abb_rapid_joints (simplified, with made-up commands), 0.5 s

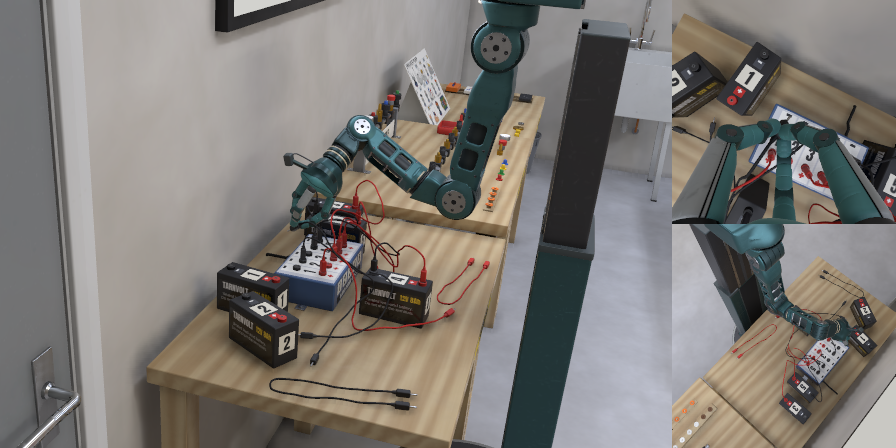R joints 3 2 120 50 -92 97, 467 89 199, 43 15 -89, -3 -98 -18, 4, tips 0 -14 152, 1 1 149, -13 7 152. Torso joints 791. Base. Camera -56 1632 888, 25 -89 -39, -95 -30 6
MoveAbsJ [3.1,1.6,119.7,50.0,-91.9,97.0], v10, fine, tool0;
g_MoveTo 3.5;
Set_thumb [0.0,-13.6,151.8];
Set_index [1.4,0.8,148.8];
Set_middle [-13.0,7.5,152.0];
Set_torso [791.4];
Set_base [0.0,0.0,0.0];

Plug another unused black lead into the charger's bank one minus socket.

MoveAbsJ [10.0,17.1,90.6,59.5,-99.8,114.1], v300, fine, tool0;
g_MoveTo 0.0;
Set_thumb [0.0,-5.5,147.8];
Set_index [-3.7,-2.2,145.7];
Set_middle [-1.9,1.4,145.9];
Set_base [-0.1,0.0,0.0];
